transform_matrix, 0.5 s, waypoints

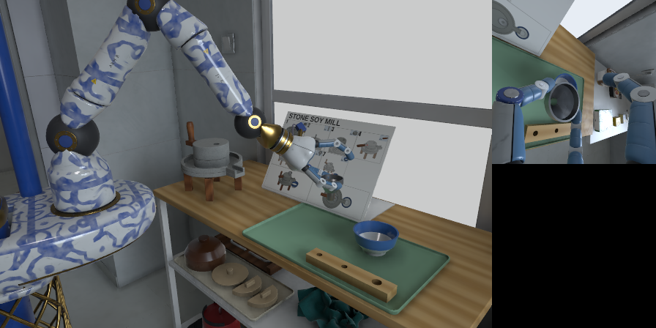R 611 -272 199, 76 -31 -57, -8 -92 38, 72, tips 0 -40 147, 48 28 147, -29 22 148. Base. Camera 20 -918 521, 45 84 -32, 87 -48 -4
matrix: 0.644 -0.082 0.761 0.611 0.245 -0.920 -0.306 -0.272 0.725 0.384 -0.572 0.199; gripper: 0.072; thumb: 0.000 -0.040 0.147; index: 0.048 0.028 0.147; middle: -0.029 0.022 0.148
base: 0.000 0.000 0.000

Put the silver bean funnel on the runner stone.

matrix: 0.557 0.215 0.802 0.609 0.391 -0.920 -0.025 -0.077 0.733 0.327 -0.597 0.246; gripper: 0.058; thumb: 0.000 -0.031 0.145; middle: -0.023 0.013 0.145
